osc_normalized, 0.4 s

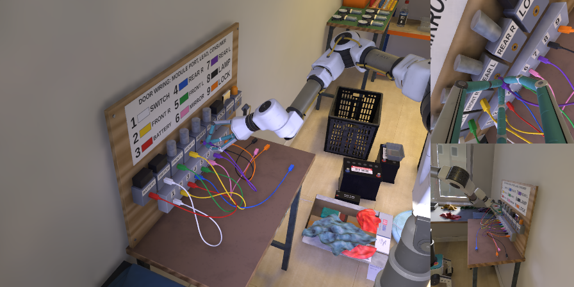R 704 -209 208, 77 -9 -63, -62 7 -78, 6, tips 0 -6 196, 11 4 199, -10 4 199. Base. Camera 268 869 1025, 29 -76 -58, -93 -36 0

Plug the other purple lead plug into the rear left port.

[0.041, -0.006, 0.001, 0.002, 0.005, -0.012, 0.81, 0.000, 0.000, 0.000, 0.000, 0.000, 0.000, 0.000, 0.000, 0.000, 0.000, 0.000, 0.000]
